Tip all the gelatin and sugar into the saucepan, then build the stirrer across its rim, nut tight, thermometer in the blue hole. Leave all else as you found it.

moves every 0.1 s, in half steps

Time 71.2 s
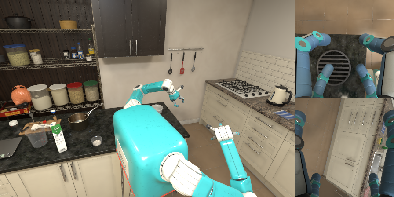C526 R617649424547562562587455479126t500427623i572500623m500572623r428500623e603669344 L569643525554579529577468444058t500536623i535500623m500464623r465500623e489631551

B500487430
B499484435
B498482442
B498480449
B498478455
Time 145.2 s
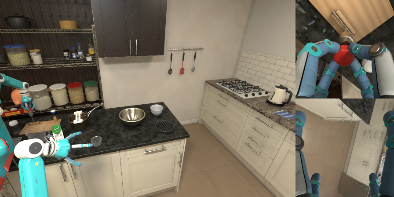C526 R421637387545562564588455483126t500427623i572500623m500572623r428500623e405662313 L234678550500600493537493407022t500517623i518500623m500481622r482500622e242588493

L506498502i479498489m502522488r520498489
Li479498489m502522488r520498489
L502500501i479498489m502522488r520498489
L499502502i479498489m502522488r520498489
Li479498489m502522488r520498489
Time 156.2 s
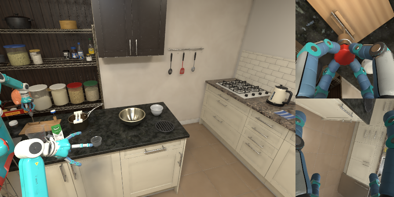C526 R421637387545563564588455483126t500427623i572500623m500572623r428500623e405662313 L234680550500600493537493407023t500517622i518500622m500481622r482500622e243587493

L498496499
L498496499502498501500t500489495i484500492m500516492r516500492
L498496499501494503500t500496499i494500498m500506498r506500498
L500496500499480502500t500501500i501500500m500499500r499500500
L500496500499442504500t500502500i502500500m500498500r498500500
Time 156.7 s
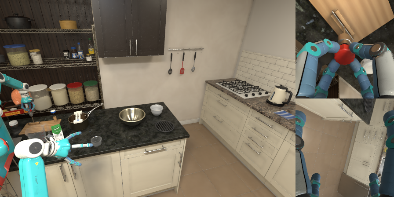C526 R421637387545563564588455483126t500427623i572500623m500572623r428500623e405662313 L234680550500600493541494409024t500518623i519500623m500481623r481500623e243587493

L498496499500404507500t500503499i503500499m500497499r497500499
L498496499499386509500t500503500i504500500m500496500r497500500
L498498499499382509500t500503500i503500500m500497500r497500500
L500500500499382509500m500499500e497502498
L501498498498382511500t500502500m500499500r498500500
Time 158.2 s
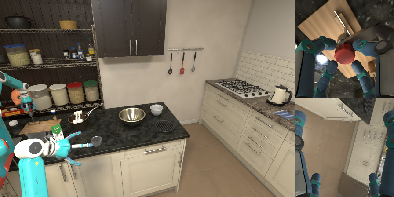C526 R421637387545562564588455483126t500427623i572500623m500572623r428500623e405662313 L234679550501600493445506583037t500525623i525500623m500475623r475500623e245587494

L498498499500382510500
L500496500500384510500
L500496500499384509500
L498498499499382509500
L498500499498382511500
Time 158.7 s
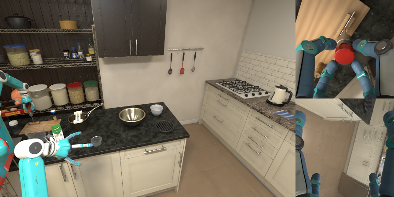C526 R421637387545563564588455483126t500427623i572500623m500572623r428500623e405662313 L234679550501600493401500487037t500525623i525500623m500475623r475500623e246586494

L500498500498382511500
L500498500499382509500
L498498499500382510500e497500498
L498498499500384510500
L500498500499392509500
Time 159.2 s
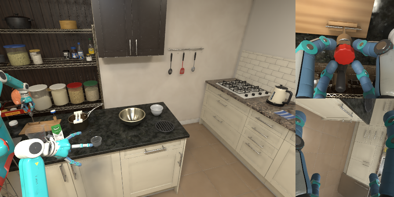C526 R421637387545563564588455483126t500427623i572500623m500572623r428500623e405662313 L234679550500600493469494405037t500525623i525500623m500475623r475500623e246586494

L498498499498432506500
L500498500499476502500
hold
L498498499
Lt500496500i495500500m500504500r503500500
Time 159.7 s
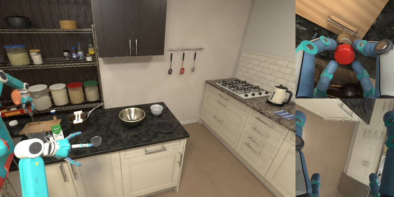C526 R421637387545562564588455483126t500427623i572500623m500572623r428500623e405662313 L234679550500600493499493400036t500525623i525500623m500475623r475500623e247586494

L498498499501508498500i494500500m500505500r504500500
L500498500501520498500t500496501i494500500m500505500
L500496500501558496500t500496501i494500500m500505500r504500501
L500498500501598491500t500495500i494500500m500505500r504500501
L498498499501614491500t500494499i498500499m500506499r505500500
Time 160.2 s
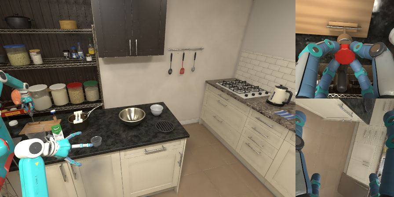C526 R421637387545563564588455483126t500427623i572500623m500572623r428500623e405662313 L234679550501600493457494410026t500519624i519500624m500480624r479500624e246586494

L498498499501616491500t500495498i493500497m500506498r505500498
L498498499500618490500t500490495i484500492m500514493r514500493
L498498499500618490500t500485492i478500488m500521488r520500489
L498498499502618489500t500488494i482500491m500517491r516500492
L500496500502618489500
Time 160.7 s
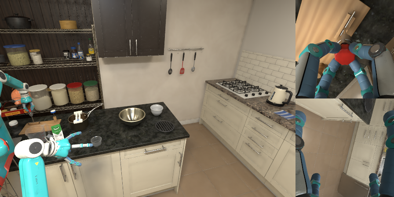C526 R421637387545563564588455483126t500427623i572500623m500572623r428500623e405662313 L234679550501600493401501511023t500518623i517500623m500482623r481500623e246586494

L500496500501618491500
L500498500501616491500
L500496500500616490500
L500496500500618490500
L500496500502618489500
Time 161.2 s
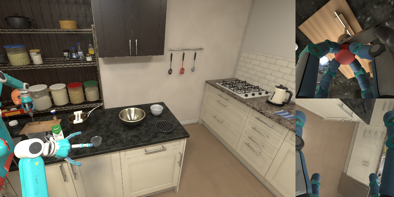C526 R421637387545563564588455483126t500427623i572500623m500572623r428500623e405662313 L234679550500600493466507594023t500518623i517500623m500482623r481500623e245587494

L498496499502618489500
L499496497501618491500
L498496499501618491500
L498496499500618490500
L500496500500618490500
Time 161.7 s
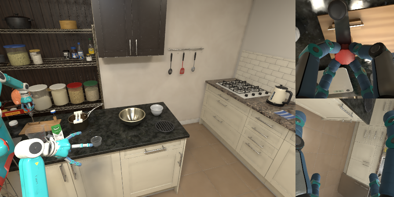C526 R421637387545563564588455483126t500427623i572500623m500572623r428500623e405662313 L234680550500600493562505579023t500518623i517500623m500482623r481500623e244587494

L500496500500618490500
L498496499501616491500e491502496
L498496499502616489500
L499496497501618488500
L498496499501618491500
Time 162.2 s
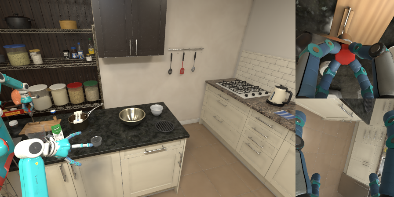C526 R421637387545562564588455483126t500427623i572500623m500572623r428500623e405662313 L234680550501600493595497468023t500518623i517500623m500482623r481500623e243587493

L500496500501618491500
L498496499501618491500
L498496499501610491500
L500496500499568494500
hold
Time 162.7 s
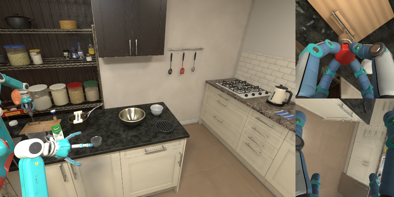C526 R421637387545563564588455483126t500427623i572500623m500572623r428500623e405662313 L234680550500600493537493408023t500518623i517500623m500482623r481500623e242588493

L500496500500504500500
hold
hold
L498496499500492500500t500491496i487500494m500513494r512500494
L498496499501478503500t500497498i495500498m500504498r504500498
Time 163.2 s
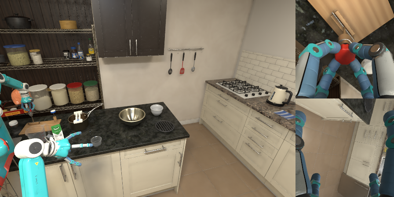C526 R421637387545563564588455483126t500427623i572500623m500572623r428500623e405662313 L234680550500600493541493409023t500518623i518500623m500482623r481500623e243588493

L498496499501442506500t500501500i501500500m500499500r499500500
L500496500500404507500t500502500i502500500m500498500r498500500
L500496500499386509500t500503500i503500500m500497500r497500500
L498498499499382509500t500504500i504500500m500496500r496500500
L498498499499382509500t500506500i506500500m500494500r495500500
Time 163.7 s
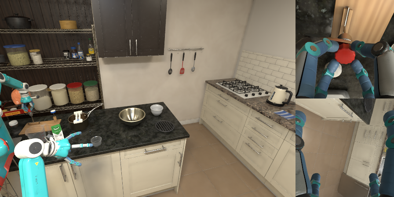C526 R421637387545563564588455483126t500427623i572500623m500572623r428500623e405662313 L234679550501600493598498480032t500522624i522500624m500477623r477500623e243587493

L501498498499382509500t500504500m500496500r497500500
L499498497498384511500m500498500r499500500
L498498499498384511500
L500498500500382510500
L500498500500382510500
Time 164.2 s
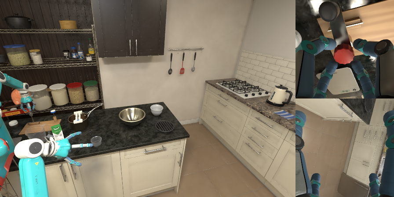C526 R421637387545563564588455483126t500427623i572500623m500572623r428500623e405662313 L234679550500600493560505580038t500526624i526500624m500474623r475500623e244587494

L498498499499382509500
L498498499499384509500
L500498500498384511500e496502499
L500498500498382511500
L500498500500382510500
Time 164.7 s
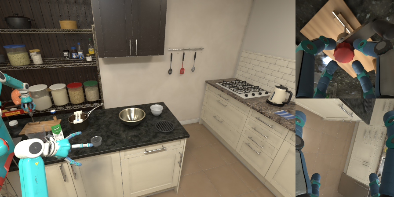C526 R421637387545562564588455483126t500427623i572500623m500572623r428500623e405662313 L234679550500600493455507589038t500526624i526500624m500474623r475500623e244587494

L497498498500382510500
L498496499499382509500
L500498500499384509500
L498500499498384511500
L498498499498382511500
